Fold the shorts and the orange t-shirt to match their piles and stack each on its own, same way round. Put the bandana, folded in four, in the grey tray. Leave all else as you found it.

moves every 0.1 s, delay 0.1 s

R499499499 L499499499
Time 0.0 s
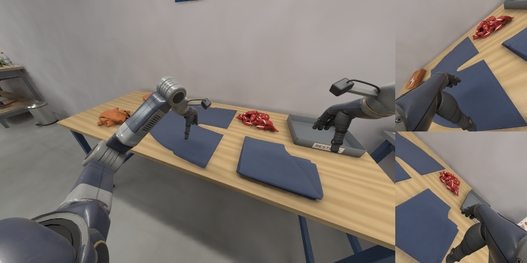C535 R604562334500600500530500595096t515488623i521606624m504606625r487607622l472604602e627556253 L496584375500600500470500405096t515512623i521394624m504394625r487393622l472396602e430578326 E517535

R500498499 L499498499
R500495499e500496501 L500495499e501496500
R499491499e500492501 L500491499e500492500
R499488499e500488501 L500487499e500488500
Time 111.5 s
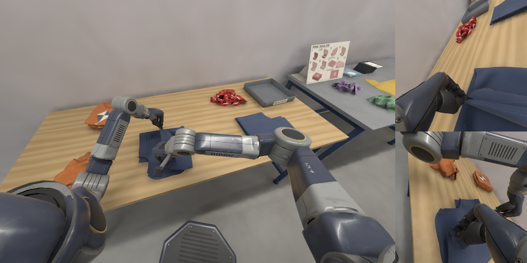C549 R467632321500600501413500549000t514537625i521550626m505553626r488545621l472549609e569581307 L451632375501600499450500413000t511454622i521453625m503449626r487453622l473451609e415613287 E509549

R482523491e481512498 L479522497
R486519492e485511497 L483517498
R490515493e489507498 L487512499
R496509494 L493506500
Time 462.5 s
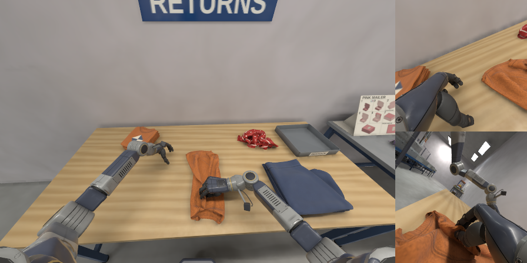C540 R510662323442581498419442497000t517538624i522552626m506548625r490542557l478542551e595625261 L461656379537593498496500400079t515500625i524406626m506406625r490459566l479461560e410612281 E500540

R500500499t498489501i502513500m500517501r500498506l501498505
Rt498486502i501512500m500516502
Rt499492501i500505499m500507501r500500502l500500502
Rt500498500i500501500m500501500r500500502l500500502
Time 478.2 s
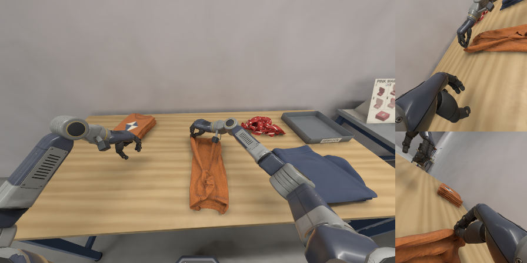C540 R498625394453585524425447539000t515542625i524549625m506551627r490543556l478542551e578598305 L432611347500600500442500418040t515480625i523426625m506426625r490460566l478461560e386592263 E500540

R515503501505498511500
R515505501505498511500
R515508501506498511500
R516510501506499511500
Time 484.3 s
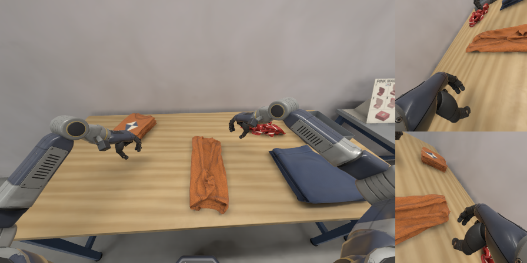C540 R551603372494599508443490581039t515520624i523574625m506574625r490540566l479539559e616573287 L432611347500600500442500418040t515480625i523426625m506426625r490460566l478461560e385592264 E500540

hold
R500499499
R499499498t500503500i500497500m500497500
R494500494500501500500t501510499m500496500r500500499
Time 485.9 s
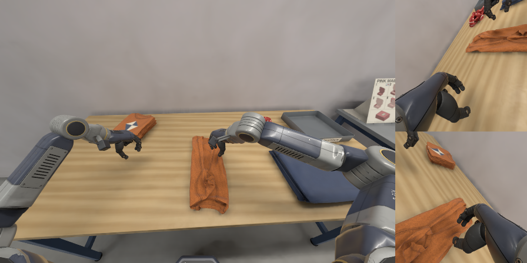C540 R523610348500600501458499591033t515523625i523571626m506570626r490540566l479539559e609567296 L432611347500600500442500418040t515480625i523426625m506426625r490460566l478461560e385592264 E500540

R472511470499505500500
R472511469500506500500
R474513470500506500500
R477515474500506500500
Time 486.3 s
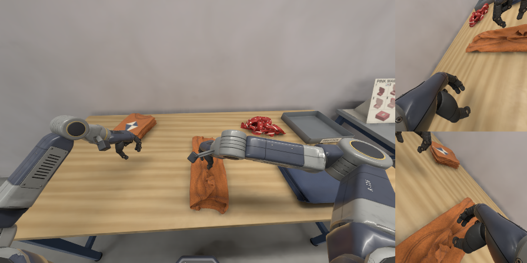C540 R511615336500600500465500594033t515523625i523571626m506570626r490540566l479539559e600568304 L432611347500600500442500418040t515480625i523426625m506426625r490460566l478461560e386592264 E500540

R483517480500506500500
R491521487500504500500e484508507
R499523493500503500500
R505522497
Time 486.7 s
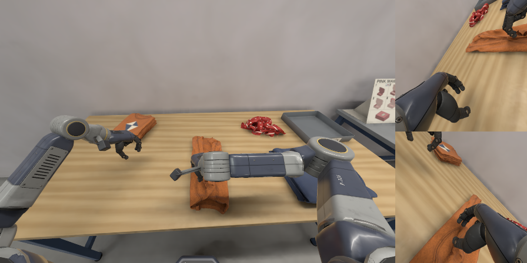C540 R504623327500600500473500596033t515523625i523571626m506570626r490540566l479539559e590572309 L432611347500600500442500418040t515480625i523426625m506426625r490460566l478461560e386592264 E500540

R507518499
R506510499
R502503499
hold
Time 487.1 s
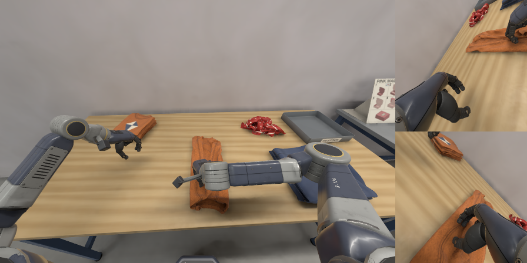C540 R505630327500600500474500597033t515523625i523571626m506570626r490540566l479539559e591576308 L432611347500600500442500418040t515480625i523426625m506426625r490460566l478461560e385592264 E500540

hold
hold
hold
R501500500
R501500501
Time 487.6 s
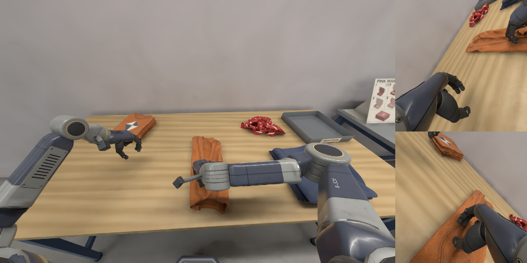C540 R505631327500600500474500597033t515523625i523571626m506570626r490540566l479539559e591577308 L432611347500600500442500418040t515480625i523426625m506426625r490460566l478461560e386592264 E500540

hold
hold
hold
R506499499
R512500499
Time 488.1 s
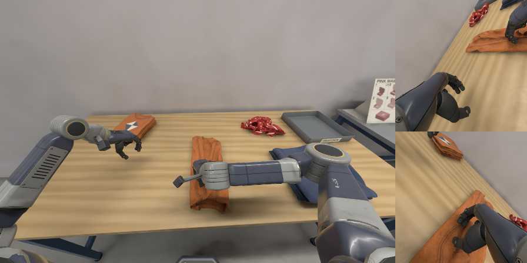C540 R505631327500600500474500597033t515523625i523571626m506570626r490540566l479539559e591577308 L432611347500600500442500418040t515480625i523426625m506426625r490460566l478461560e386592264 E500540

R518500499e518496490
R522500500e522494487
R524501500
R524501501
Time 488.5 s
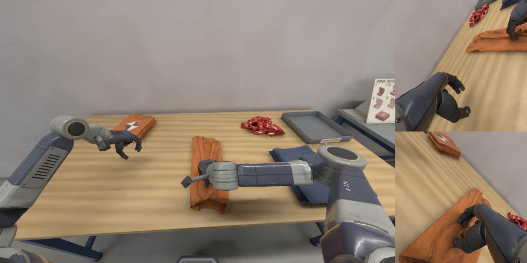C540 R512631327500600500474500597033t515523625i523571626m506570626r490540566l479539559e598575304 L432611347500600500442500418040t515480625i523426625m506426625r490460566l478461560e386592264 E500540

R525500500
R526501500
R525501500e522495479
R524500501e520492480
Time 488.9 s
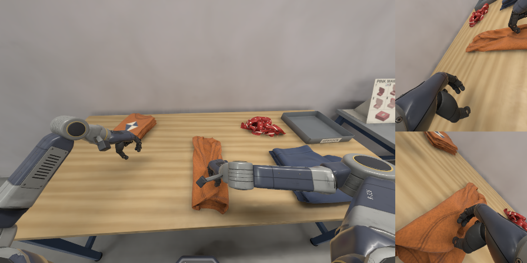C540 R523632328500600500474500597033t515523625i523571626m506571626r490540566l479539559e609575295 L432611347500600500442500418040t515480625i523426625m506426625r490460566l478461560e386592264 E500540

R523499501e518492480
R521497501500499500500e517491480
R519491502500497500500
R517485503500496500500
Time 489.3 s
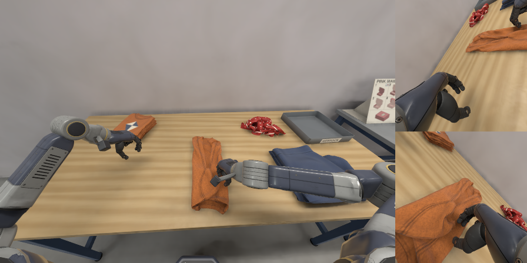C540 R533631329500600500474500596033t515523625i523571626m506571626r490540566l479539559e617571286 L432611347500600500442500418040t515480625i523426625m506426625r490460566l478461560e385592264 E500540

R515480505500496500500
R514479506500496500500
R515481506500496500500
R515483507501496501500
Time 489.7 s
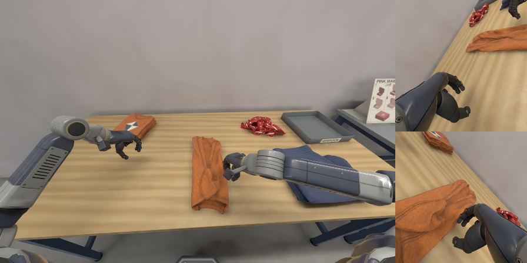C540 R539624331500600500468500595033t515523625i523571626m506571626r490540566l479539559e622564279 L432611347500600500442500418040t515480625i523426625m506426625r490460566l478461560e385592264 E500540

R515484508501496501500e507486484
R515485509501495501500e507487484
R514487510502495501500e504490487
R514487512502495501500e505495488
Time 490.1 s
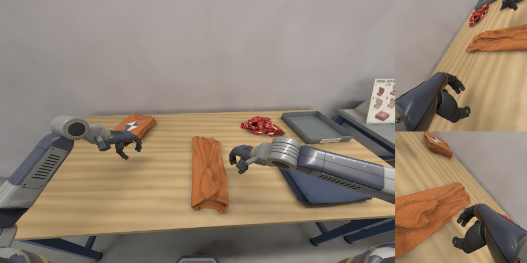C540 R546617335499600501461499592033t515523625i523571626m506570626r490540566l479539559e626558271 L432611347500600500442500418040t515480625i523426625m506426625r490460566l478461560e385592264 E500540

R514487513502495501500
R514488514501495501500
R513488515501495500500
R514488516502496500500
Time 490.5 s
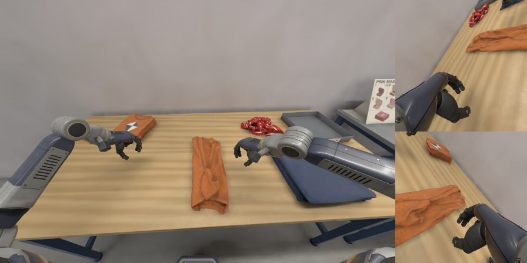C540 R552612341497600503454496589033t515523625i523571626m506571626r490540566l479539559e627557267 L432611347500600500442500418040t515480625i523426625m506426625r490460566l478461560e386593264 E500540

R514489517502496501500
R513490518502495501500
R512490519502495501500
R512491519501495501500
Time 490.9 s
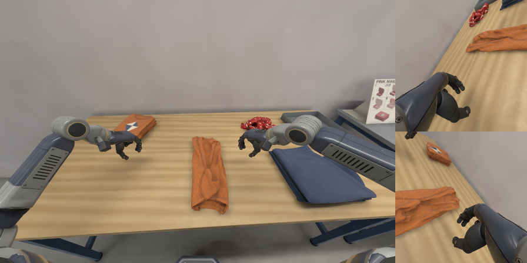C540 R557607349496600506448493585033t515523625i523571626m506571626r490540566l479539559e627558267 L432611347500600500442500418040t515480625i523426625m506426625r490460566l478461560e386592264 E500540

R509493516501496501500e497503508
R506495512501497500500
R504497506
hold
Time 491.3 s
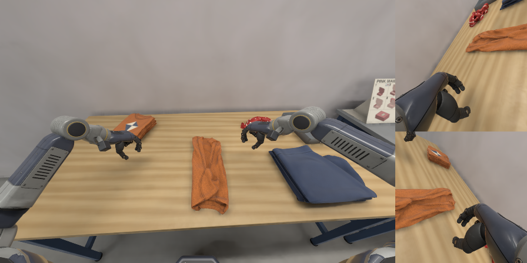C540 R561604356495600507443491582033t515523625i523571626m506571626r490540566l479539559e626560269 L431611347500600500442500418040t515480625i523426625m506426625r490460566l478461560e385592263 E500540

hold
hold
hold
R499499499
hold
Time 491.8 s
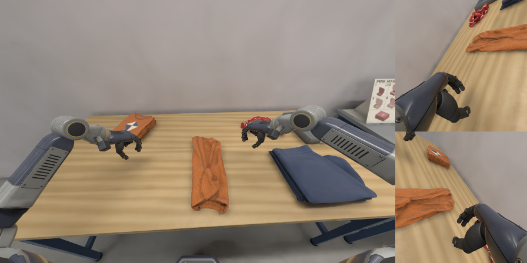C540 R562604357495600507443491582033t515523625i523571626m506571626r490540566l479539559e626560270 L432611347500600500442500418040t515480625i523426625m506426625r490460566l478461560e385592264 E500540

R499500499
hold
hold
R500499499
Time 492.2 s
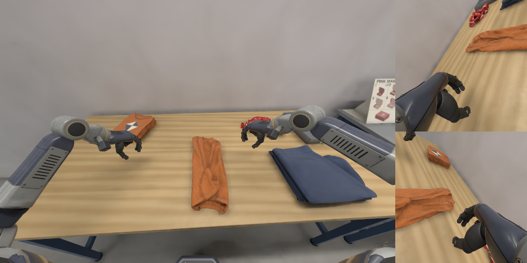C540 R561604357495600507443491582033t515523625i523571626m506571626r490540566l479539559e626560270 L432611347500600500442500418040t515480625i523426625m506426625r490460566l478461560e385592264 E500540

Lt504498500i501496501
Lt529484497i502480500m500488502r500501505l501500501
Lt548463485i502458492m500465502r498493532l500500514
Lt546445468i502442475m499442491r494453553l492477540
Lt518438457i501456475m498443479r490408532l482436536
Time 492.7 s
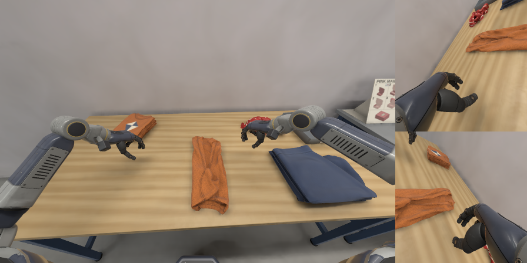C540 R561604357495600507443491582033t515523625i523571626m506571626r490540566l479539559e626560270 L432611347500600500442500418045t557456617i526392622m506400629r490458590l479462570e385592264 E500540

Lt491450463m498465481r493411500l478421507
Lt488475481i500492492r500449481l487447488
Lt489492496i500496496m500492493r502484488l498478485
Lt493497500m500493493r501492492l502492492
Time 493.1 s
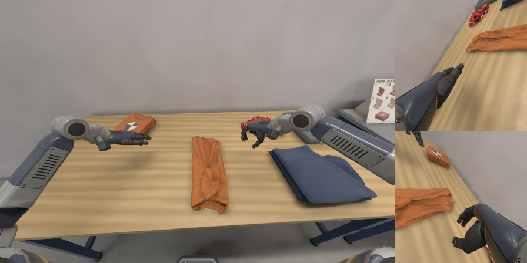C540 R561604357495600507443491582033t515523625i523571626m506571626r490540566l479539559e626560270 L432611347500600500442500418028t561399575i527357598m504353608r482362605l458383591e385592264 E500540

L503500497501501499500r500494494l502495495
L510501495501504498500
L518502492502507497500
L526503489504511495500
